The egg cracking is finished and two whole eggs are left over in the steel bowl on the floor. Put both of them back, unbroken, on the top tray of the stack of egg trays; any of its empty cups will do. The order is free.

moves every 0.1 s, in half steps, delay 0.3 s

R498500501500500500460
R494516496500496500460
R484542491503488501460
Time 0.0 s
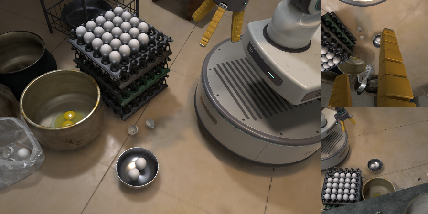C553 R540611395477597490553504415101e600508422

R475566484504478505500
R471582479505470507500
R469586475505466509460
R469584475507464508500
R472580476507464508500
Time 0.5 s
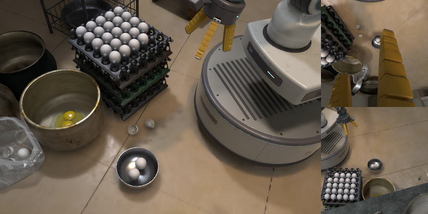C553 R535624392476596489565507424092e586512416

R475578477507464508500
R475574477506464511500
R476572477506464511500
R477570479507464508500
R477568479507464508500
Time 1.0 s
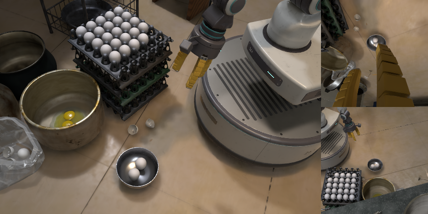C553 R528645386473595487585517450059e564525404

R477568479508464510500
R477568479508464510500
R477566479508464510500
R477566479508464510500
R477568479508466510500
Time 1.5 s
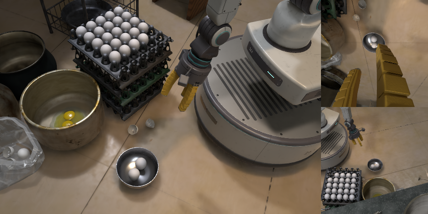C553 R522664380471594484595527483059e550541395

R475570479508466510500
R475572479508464510500
R473572480511464511500
R473574478509466512500
R471578479509466512500
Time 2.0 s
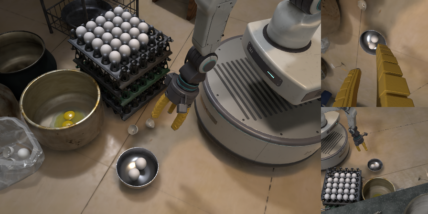C553 R515683374468593482592535516059e542560389

R471582479511466511500
R466584478511466511500
R468582478510470509500
R471576481507474508500
R475562484505480507500
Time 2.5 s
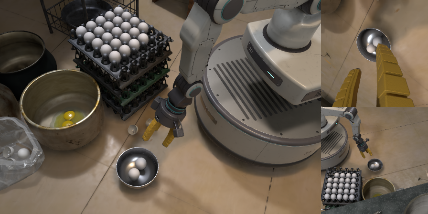C553 R507704369465591480578540548059e537583385

R481548488504486505500
R486530492501492504500
hold
hold
hold
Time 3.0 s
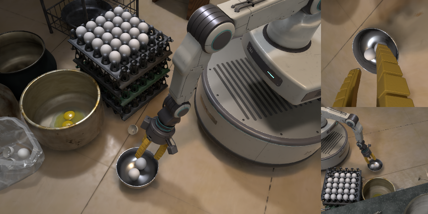C553 R501720365464591479567541562059e537600385

hold
R498512501501494504500
R496526501502490506500
R492540501503488507500
R485546495502490506500
R484546491501494504500
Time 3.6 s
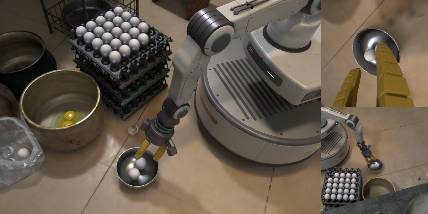C553 R501722365462590479564542564059e537603385

R484540491
R486534492
R487528494
R490520495
R492514496
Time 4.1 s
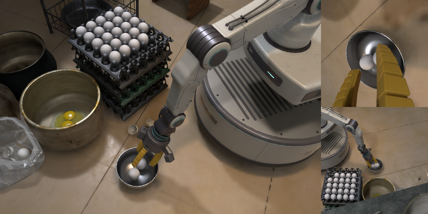C553 R497733363460589478559543569059e539617387

hold
R500502500
hold
hold
R500500500500500500479
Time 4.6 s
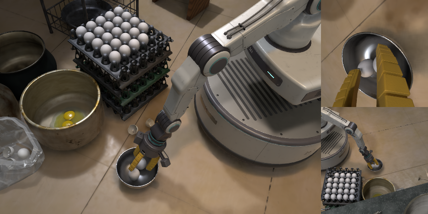C553 R495737362460589478559543568059e541621388

hold
hold
hold
hold
hold
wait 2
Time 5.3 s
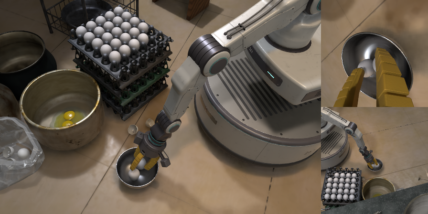C553 R495737362460589478559543568044e541621388

hold
R502500499500500500506
hold
hold
R500500500
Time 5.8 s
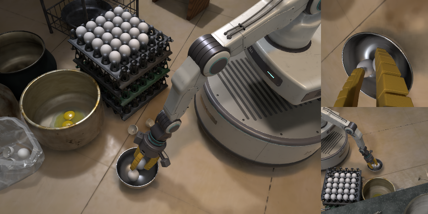C553 R495737362460589478559543568043e541621388

hold
hold
hold
hold
hold
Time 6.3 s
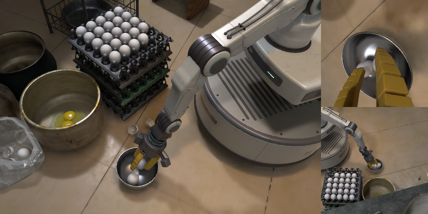C553 R495737362460589478559543568043e541621388

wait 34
R500492500
R501484502
R501472502
R502466506
R502458506
R501452508
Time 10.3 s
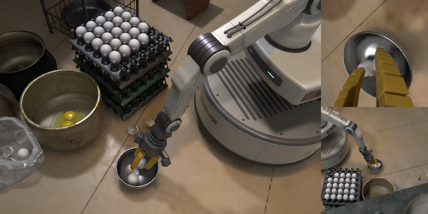C553 R495735362460589478559543569043e539618387

R501440508
R500428513502498499500
R496414518503498501500
R493402522503496501500
R490394525505496502500
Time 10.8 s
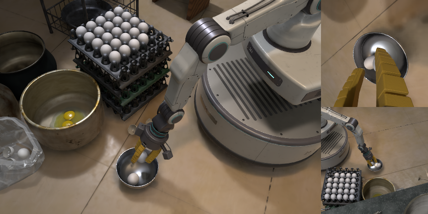C553 R496722364460589478558543569043e536602386

R488392530
R484394536505498502500
R480396539505498502500
R479398542505498502500
R477400547505500502500
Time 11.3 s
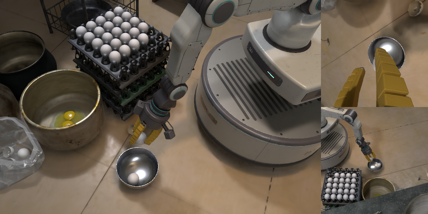C553 R494695371459589480556542572043e535574391

R473404553505500502500
R472406557507502502500
R471412566506504500500
R470418573505506502500
R467430585505508502500
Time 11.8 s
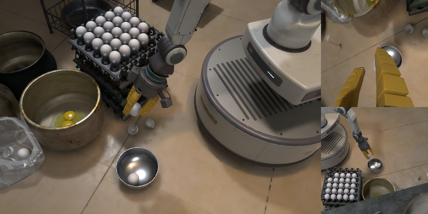C553 R488669383457589484554540574043e540552402

R469442595505510502500
R470464603504512500500
R473484606504514500500
R481506597504514500500
R487520586504512500500
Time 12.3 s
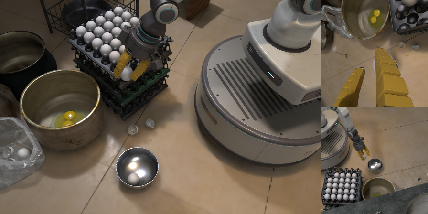C553 R480650403454589492559537572043e544540416

R493526567503508501500
R497524548503506501500
R500514528
R500504511500502500500
hold
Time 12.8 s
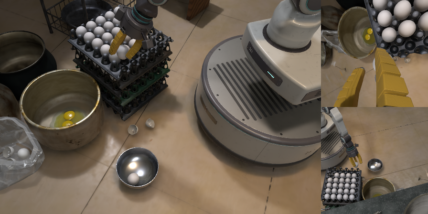C553 R477653424454589499566535567043e541544426

hold
R500516500500498500500
R502532499502496499500
R501542497
R501542497501498502500
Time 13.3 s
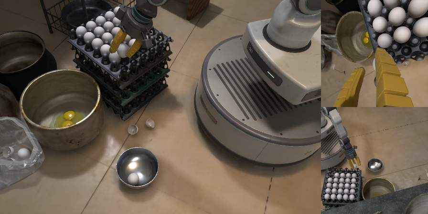C553 R477654427454589500567535566043e540545427

R502540499501498502500
R503536501
R500530500
R500524500
R500518500
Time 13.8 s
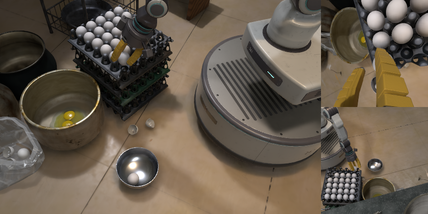C553 R477665427454589500565534568043e535553427

R500512500
hold
hold
hold
R501500502500500500510
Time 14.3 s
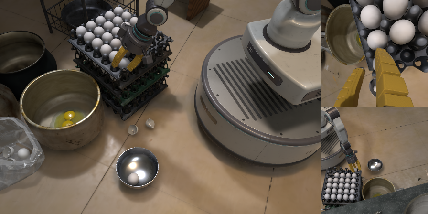C553 R477671427454589500565534568043e533556427

hold
hold
hold
hold
R500498500
R502488499
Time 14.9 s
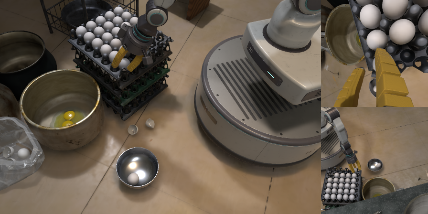C553 R477671427454589500565534568047e533556427

R504468499
R509446495
R515430484497502499500
R525436459495502498500
R534462425493498498500
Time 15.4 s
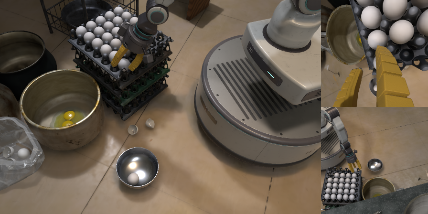C553 R478666426453588500565534568053e536551427

R542494406490496497500
R544520400490496497500
R545538402489498498500
R544552407488500496500
R542562412487502494500
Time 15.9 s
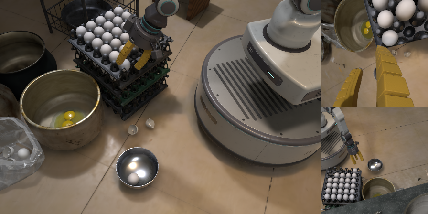C553 R486656410455589494565537567053e542543416

R541568414489504493500
R538574420487504494500
R533580424488506496500
R529586429489508493500
R524590433489508493500
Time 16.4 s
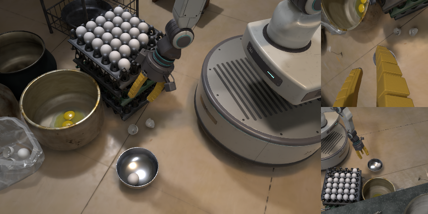C553 R497672387459590486567541562053e539555401

R518594440490510495500
R511598445490512495500
R503598450492512495500
R495598453492512495500
R490592461493512494500
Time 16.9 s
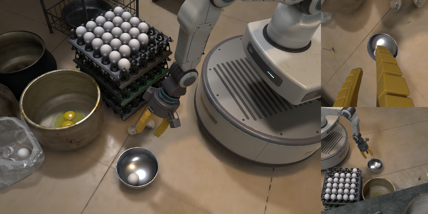C553 R502696370462590480574543552053e536578387

R484582470494510496500
R483566477495508498500
R485552482496506500500
R488532490497504499500
R494514496
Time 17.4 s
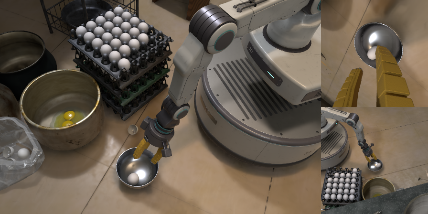C553 R500721360464591478581542541053e538603383

hold
hold
hold
hold
R495514498500500500506
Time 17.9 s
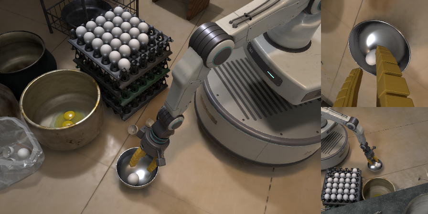C553 R498727358464591478582542538053e539609383

R487530494
R484542491
R481542490
R483542489
R484538491
R486532492
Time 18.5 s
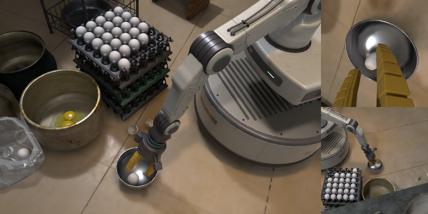C553 R495734356464591478583541538060e541619385

R489524493
R492518495
R494514496
R497508499
hold
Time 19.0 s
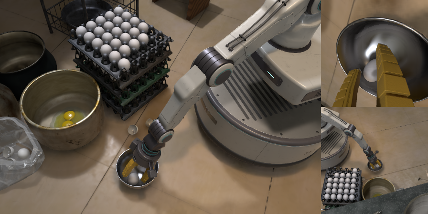C553 R491742354464591478583541538060e547634388

hold
R499500498498500501481
hold
R500500500
hold
hold
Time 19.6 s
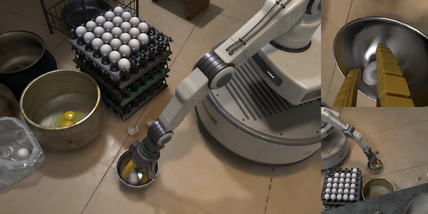C553 R491744354464591478582542538060e548636389

hold
hold
R500500500
hold
R500500500500500500494
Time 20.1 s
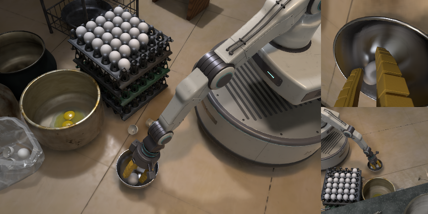C553 R491743354464591478582542538047e548636389

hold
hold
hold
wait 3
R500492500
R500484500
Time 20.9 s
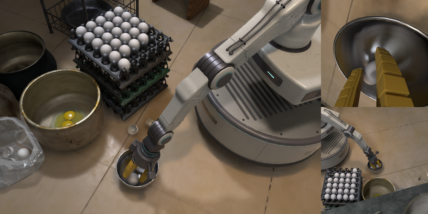C553 R491743354464591478582542538047e548636389

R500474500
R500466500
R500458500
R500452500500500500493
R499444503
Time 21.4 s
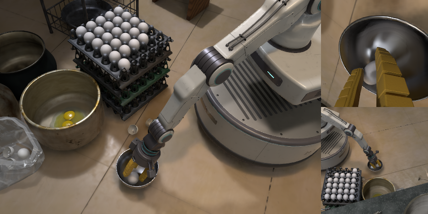C553 R491739354464590478582542538048e544628387

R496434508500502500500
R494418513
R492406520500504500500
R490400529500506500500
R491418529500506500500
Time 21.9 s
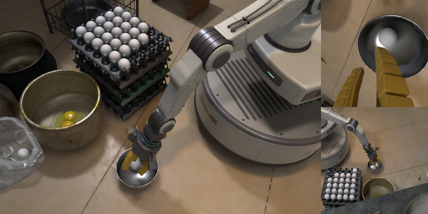C553 R490722356463590478582543537043e538608384

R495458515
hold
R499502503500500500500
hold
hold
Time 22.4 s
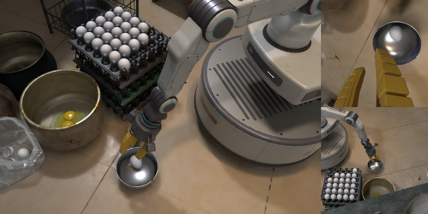C553 R489706360462590479583543534042e536591386

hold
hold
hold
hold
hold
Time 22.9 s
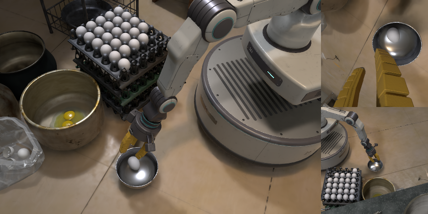C553 R489706360462590479583543534042e536591386

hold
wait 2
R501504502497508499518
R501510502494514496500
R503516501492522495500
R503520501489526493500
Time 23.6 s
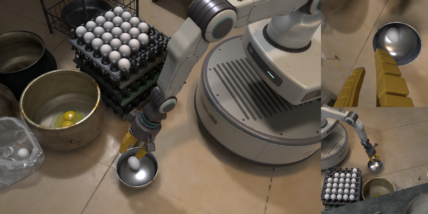C553 R489707360462590479584543533042e536591386

R503524503487530494500
R501524504486532492500
R503526503486532492500
R503524501486532492500
R503526503486532492500
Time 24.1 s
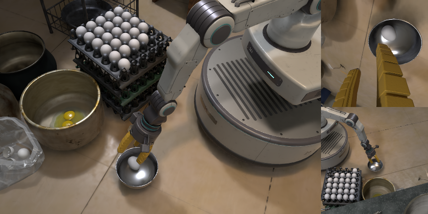C553 R489712361462590479591540507061e536596386

R501524504486532492500
R503524503488532492500
R503522501488530492500
R503522503489526493500
R501518504490522495500
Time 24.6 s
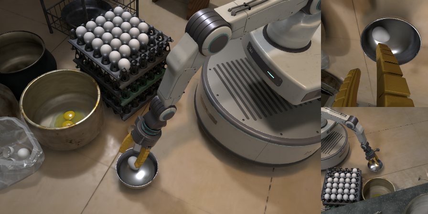C553 R490719362463591480591532475061e536603387

R501514502492518496500
R500508500495514498500
R500504500497508499500
hold
R501500502500500500500
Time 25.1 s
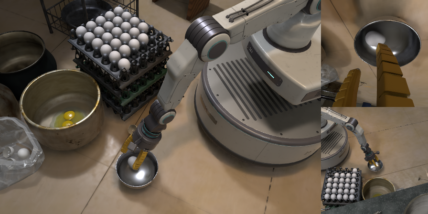C553 R490724362463591480586525455061e537608387

hold
hold
hold
R503502501502496499493
R505506502506490498500
R510508505509486497500
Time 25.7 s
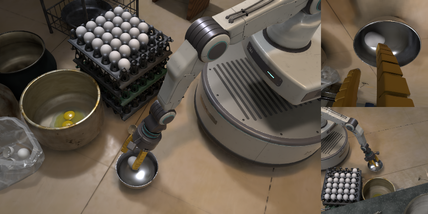C553 R491724362463591480585525454061e537608387

R511510507509482497500
R511512507511480496500
R511514507511478496500
R509516507511480496500
R508522505509482497500
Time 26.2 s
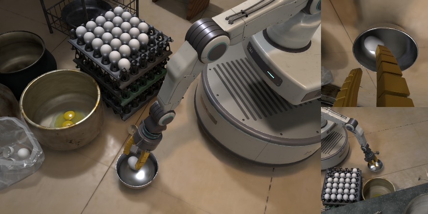C553 R493726363468593483591525468055e537609387

R503530501507486497500
R497538497506490498500
R494540496
R492538496500498500500
R490532495
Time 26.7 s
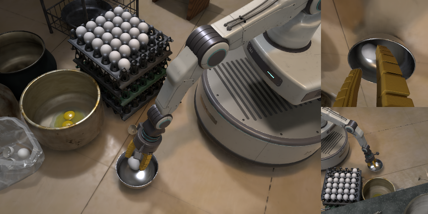C553 R494734364473595486596524484055e539617388

R492526496
R494520496
R497514497
R497506499
hold
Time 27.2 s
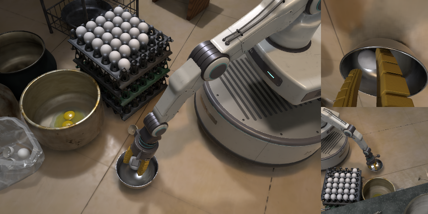C553 R492742363474595486596524485055e543631391

hold
hold
R500500500500500500485
hold
hold
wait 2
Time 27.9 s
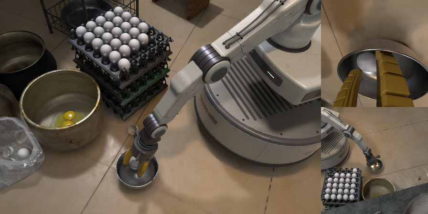C553 R492743363474595486596524485055e544633391

hold
hold
hold
R500502500500500500494
hold
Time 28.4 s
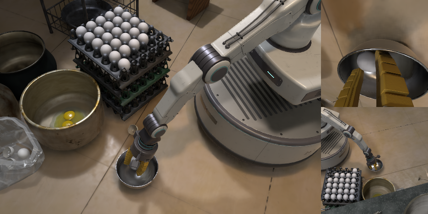C553 R492742363474595486596524485047e544632391

hold
hold
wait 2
R500494500
R500484500
R497472499
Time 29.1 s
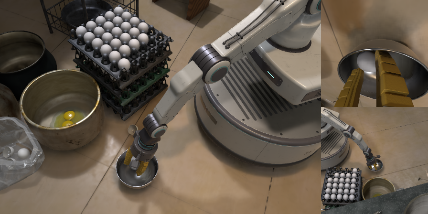C553 R492742363474595486596524485046e544632391

R500466500
R500458500
R500450500500498500500
R499438503501494502500
R500428504501490504500
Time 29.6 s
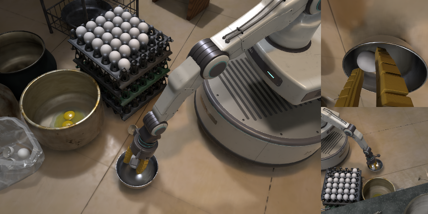C553 R492737363473595486596524485046e540622389

R496412508502488506500
R495398510503486507500
R494390517502484510500
R493390522504484511500
R491392529504484511500
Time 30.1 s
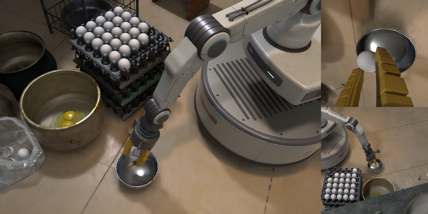C553 R491717364471594485596529492046e535597387

R490394536504484511500
R487396541505486513500
R486398548507486512500
R487402556507486512500
R487406562509488514500
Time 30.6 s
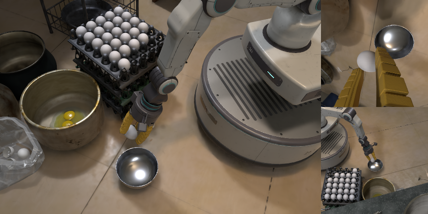C553 R489689371463591483592539508046e536569393

R488412571509490514500
R487420580509494514500
R490430589509496514500
R491440597511498513500
R497454606511502511500
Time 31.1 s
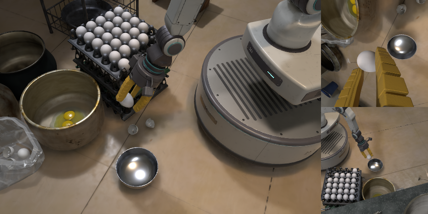C553 R486663387453587485585549521046e541548406

R501468613512504510500
R506488615512506510500
R510506612512508508500
R514522600511508507500
R515528586508508505500
